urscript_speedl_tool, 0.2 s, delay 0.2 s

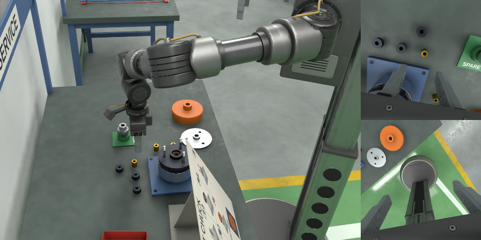R 235 547 1347, 0 100 0, 29 0 96, 110. L -106 850 979, 0 100 0, -15 0 99, 51. Base. Camera 957, 2 61 79, 100 -3 0

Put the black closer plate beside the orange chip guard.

speedl(in_tool([0.000, 0.000, 0.000, 0.00, 0.00, 0.00]), a=5) # right
rq_move(0) # right
speedl(in_tool([-0.198, -0.093, -0.059, 0.00, 0.00, 0.00]), a=5) # left
rq_move(137) # left
set_base([0.000, 0.000, 0.00])
